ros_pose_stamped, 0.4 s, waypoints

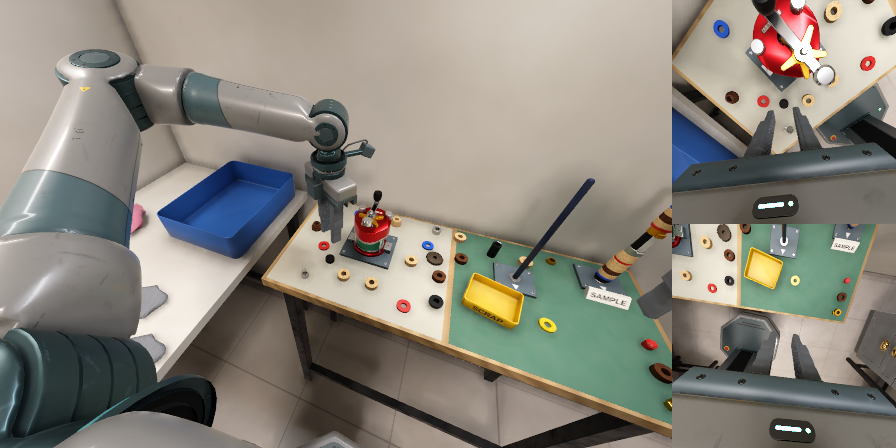R 435 -246 1048, 0 0 -100, 8 -100 0, 29. L 523 245 887, 1 0 -100, -50 -86 0, 34. Base. Camera 129 37 1319, 66 33 -67, 44 -90 0
right_pose: {position: {x: 0.4348, y: -0.2456, z: 1.0478}, orientation: {x: -0.999, y: -0.038, z: 0.000, w: 0.001}}
right_gripper: {position: 0.0287}
left_pose: {position: {x: 0.5229, y: 0.2448, z: 0.8866}, orientation: {x: 0.965, y: -0.261, z: 0.003, w: 0.001}}
left_gripper: {position: 0.0340}
base: {forward: 0.0000, left: 0.0000, turn_left: 0.000}

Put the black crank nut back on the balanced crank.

right_pose: {position: {x: 0.4352, y: -0.2457, z: 1.0475}, orientation: {x: -0.999, y: -0.038, z: 0.000, w: 0.001}}
left_pose: {position: {x: 0.5213, y: 0.2462, z: 0.7997}, orientation: {x: 0.942, y: -0.337, z: 0.000, w: 0.000}}
base: {forward: 0.0000, left: -0.0001, turn_left: 0.000}
